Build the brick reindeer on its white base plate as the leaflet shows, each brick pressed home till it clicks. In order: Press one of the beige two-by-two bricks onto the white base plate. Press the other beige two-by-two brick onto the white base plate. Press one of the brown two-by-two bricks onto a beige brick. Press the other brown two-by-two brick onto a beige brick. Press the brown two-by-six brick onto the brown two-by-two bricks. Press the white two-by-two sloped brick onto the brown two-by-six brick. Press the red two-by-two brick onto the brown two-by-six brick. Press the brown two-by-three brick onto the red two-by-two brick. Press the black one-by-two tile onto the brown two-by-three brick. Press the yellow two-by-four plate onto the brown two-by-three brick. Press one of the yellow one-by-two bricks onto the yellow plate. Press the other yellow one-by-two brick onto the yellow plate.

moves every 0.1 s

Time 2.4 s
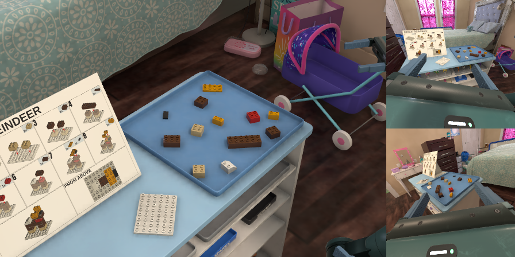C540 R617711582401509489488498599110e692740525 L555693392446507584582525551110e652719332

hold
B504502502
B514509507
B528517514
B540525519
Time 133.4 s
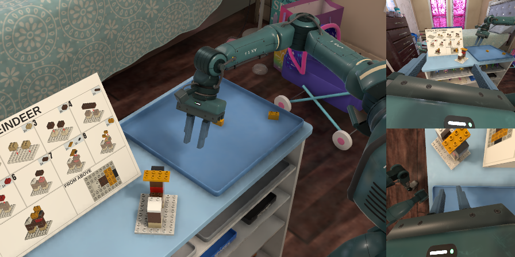C540 R504726504482594471415500553027e575678562 L530693365438507578577525559110e633719316

R538507538500518499500
R538507538500519499500
R538507538501519499500
R538507537501518499500
R538506537501518499500
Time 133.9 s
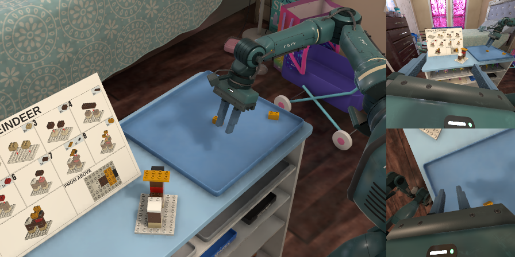C540 R524730524474594479438500578027e605678569 L530693365438507578577525559110e633719316

R539507538500519499500
R539507538500519499500e555498494
R538507538500518499500e553500490
R537506537501518499500e551501487
R538506538501519499500e548499483
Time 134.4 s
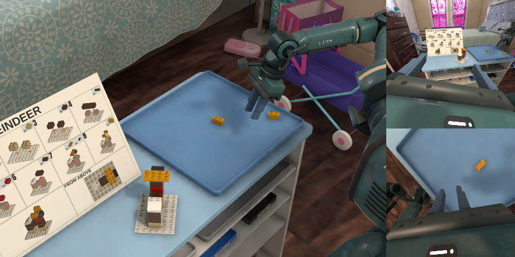C540 R545733544470595489468500595027e634677566 L530693365438507578577525559110e633719316

R539507538500519499500
R538508537500519498500
R536508535500518499500
R530510532500518499500
R523514527500517499500e518500488
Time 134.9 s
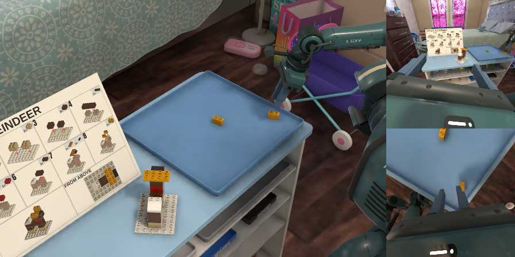C540 R564737563469595500501501600027e655675556 L530693365438507578577525559110e633718316

R513516518501513499500
R505516510501509499500
R501512504
R499506502500501500500
R499502501
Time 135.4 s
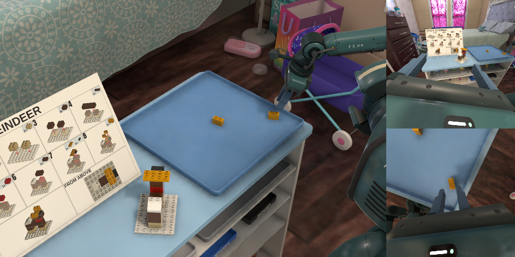C540 R568744568471595505516500599027e656675555 L530693365438507578577525559110e633718316

R499501500
hold
hold
hold
R498507501
R497513502
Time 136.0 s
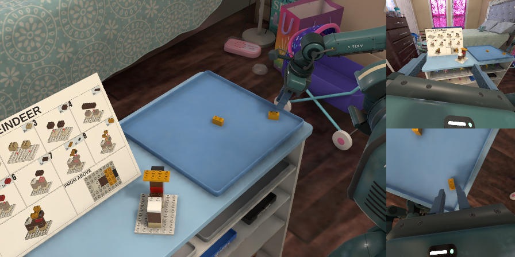C540 R567745569470595505515500599027e655675555 L530693365438507578577525559110e633718316

R496518502
R495518502e491505506
R495516501
R496512501
R498509500
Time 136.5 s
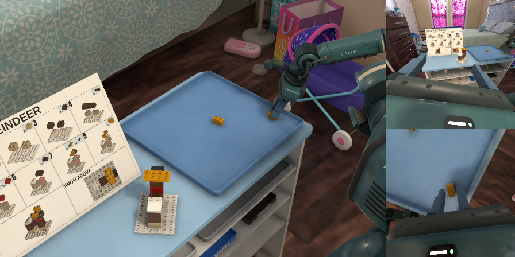C540 R565754569471595505515500599027e651677558 L530693365438507578577525559110e633719316

R498506500
hold
hold
hold
R500500500500500500473
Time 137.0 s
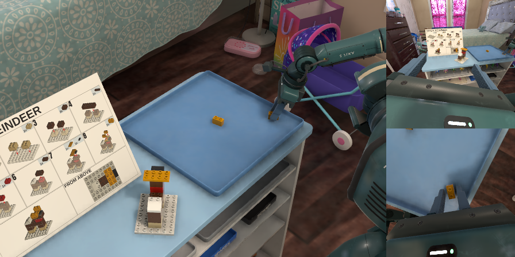C540 R564755569471595505515500599027e650677559 L530693365438507578577525559110e633719316

hold
hold
hold
hold
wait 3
R500493500
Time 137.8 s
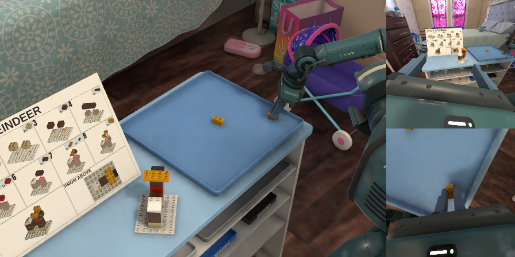C540 R564755569471595505515500599014e650677559 L530693365438507578577525559110e633719316

R500483500500499500500
R498470498500494500500e505499496
R495461494500489500500e504500498 Le499502501
R486463486500485500500e494501503
R477471477500482499500
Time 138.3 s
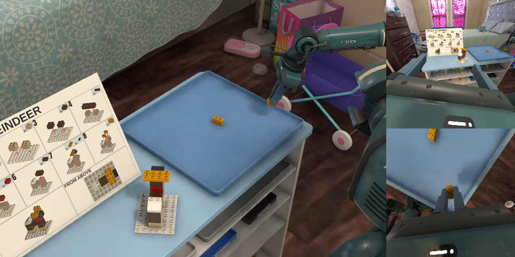C540 R560739565470595500498500600014e651677558 L530693365438506578577525559110e633719316

R468480469500480499500
R463487463500481500500
R460491460499481500500
R460492460499481500500
R460493461500482500500
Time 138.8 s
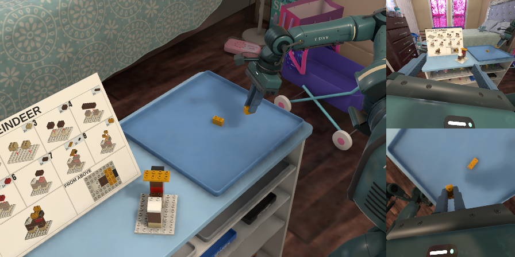C540 R540732546473596489464500593014e630677567 L530693365438507578577525559110e632719316

R460492461500482501500
R460492461500482501500
R460492462500481500500
R460492462500481500500
R460492461500482501500
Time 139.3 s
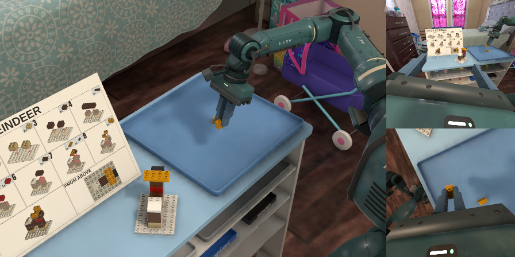C540 R519728525478596481435500576014e600678569 L530693365438507578577525559110e632719316

R460492461500482501500e443498489
R460492462500482500500e444496484
R460492462500482500500e446495479 Le501499500
R461492461500481501500
R460491461500481501500
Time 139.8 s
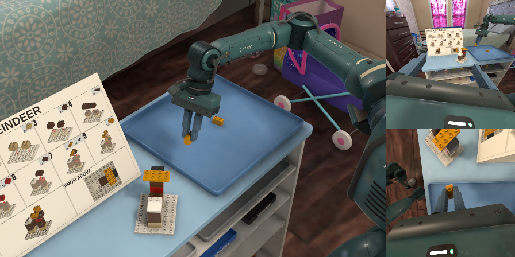C540 R497724504486596475413500549014e571677559 L530693365438507578577525559110e633719316

R460492462499482500500
R460492462499482500500
R461493463500482501500
R465497466500482501500
R471502472500483501500
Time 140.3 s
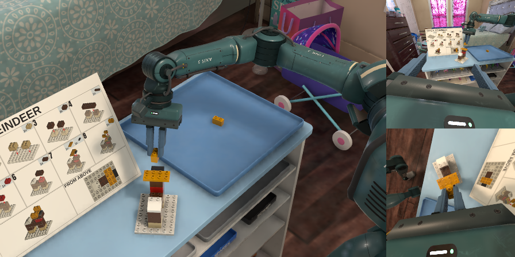C540 R478721485496595471402501518014e547676538 L530693365438507578577525559110e633719316

R481510482500486501500
R489514490500491501500
R495512496500495501500
R498506499
R500502501
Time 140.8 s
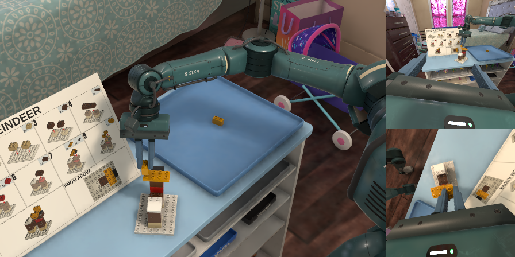C540 R473726481499595470400500505014e542678529 L530693365438507578577525559110e633719316

R501502501
hold
R500501500
hold
R500501500
hold
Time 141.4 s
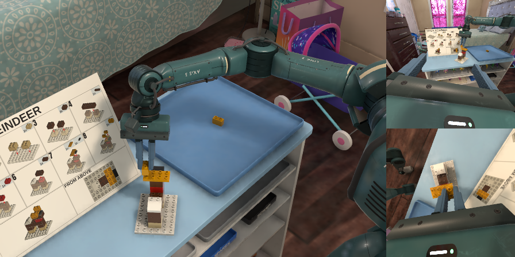C540 R474726481498595470400500506014e542678529 L530693365438507578577525559110e633719316

hold
hold
R501503499
R501505499
R501505499
R500503500500500499500
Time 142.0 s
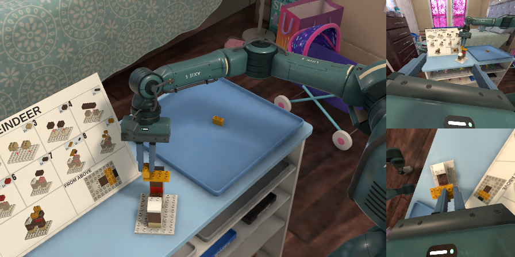C540 R474728481499596470400500506014e542679529 L530693365438507578577525559110e633719316

R500502500
R500502500
R501503500
R501504501
R500506501
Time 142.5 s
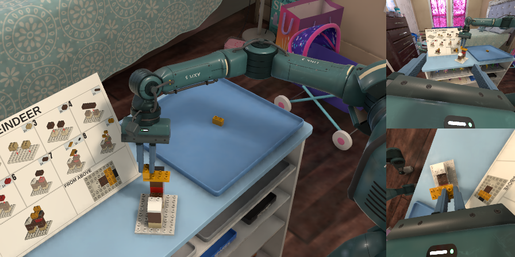C540 R474729481499595470400501506014e542680529 L530693365438507578577525559110e633719316

R500507501501500500500
R500505500
hold
R500503500
R500501500
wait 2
R500501500500500500511
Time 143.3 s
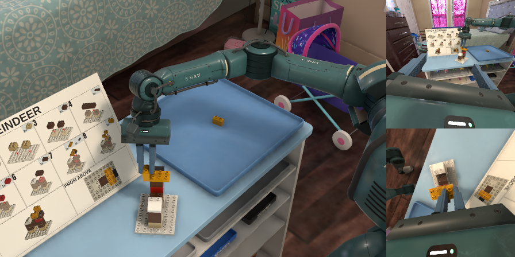C540 R474729481499596471400500506014e542680529 L530693365438507578577525559110e633719316

hold
R500500500
hold
R500495500
R500488501
